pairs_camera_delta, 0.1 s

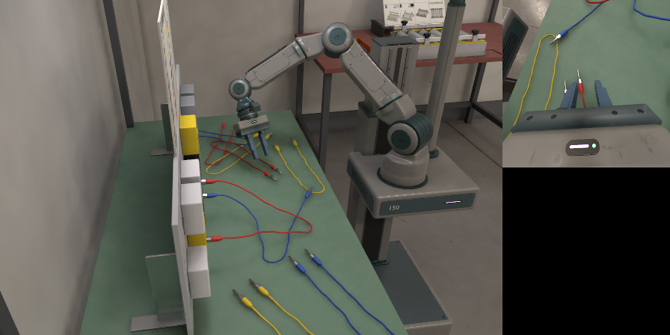R 32 -46 1482, 31 95 1, -87 28 -41, 32. Base. Camera 821, -2 -85 -52

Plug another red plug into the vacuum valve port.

position x=+10 y=+9 z=+19 rotation rx=-0.2 ry=-6.4 rz=-3.9 | base forward=+0 left=+0 turn_left=+0.0
